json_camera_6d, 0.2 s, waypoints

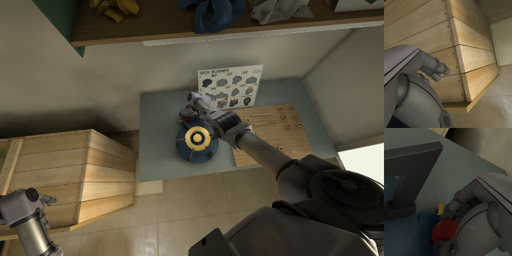R -35 -66 977, 3 45 89, -99 -12 9, 25, tips 14 25 124, 22 65 125, 5 67 125, -12 43 55, -28 40 51. L -577 346 565, 10 83 55, 56 41 -72, 96, tips 15 12 123, 26 -105 124, 5 -106 125, -16 -106 122, -40 -102 103. Base. Camera 944, 0 -36 -93
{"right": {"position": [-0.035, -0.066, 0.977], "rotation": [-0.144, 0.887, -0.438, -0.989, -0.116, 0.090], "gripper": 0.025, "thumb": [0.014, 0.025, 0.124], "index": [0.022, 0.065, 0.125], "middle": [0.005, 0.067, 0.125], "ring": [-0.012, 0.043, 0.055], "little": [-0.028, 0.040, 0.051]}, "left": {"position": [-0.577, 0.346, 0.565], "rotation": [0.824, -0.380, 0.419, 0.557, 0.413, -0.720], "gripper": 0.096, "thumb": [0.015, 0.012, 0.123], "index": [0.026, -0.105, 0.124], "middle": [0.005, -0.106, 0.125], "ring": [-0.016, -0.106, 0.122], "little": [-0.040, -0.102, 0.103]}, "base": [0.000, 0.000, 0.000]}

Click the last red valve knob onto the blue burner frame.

{"right": {"position": [-0.034, -0.068, 0.976], "rotation": [-0.143, 0.886, -0.441, -0.989, -0.114, 0.092], "gripper": 0.011, "thumb": [0.020, 0.070, 0.102], "index": [0.020, 0.043, 0.116], "middle": [0.005, 0.044, 0.115], "ring": [-0.012, 0.043, 0.055], "little": [-0.027, 0.039, 0.051]}, "left": {"position": [-0.577, 0.346, 0.565], "rotation": [0.824, -0.381, 0.419, 0.557, 0.413, -0.720], "gripper": 0.096, "thumb": [0.015, 0.012, 0.123], "index": [0.026, -0.105, 0.124], "middle": [0.005, -0.106, 0.125], "ring": [-0.016, -0.106, 0.122], "little": [-0.040, -0.102, 0.103]}, "base": [0.000, 0.000, 0.000]}
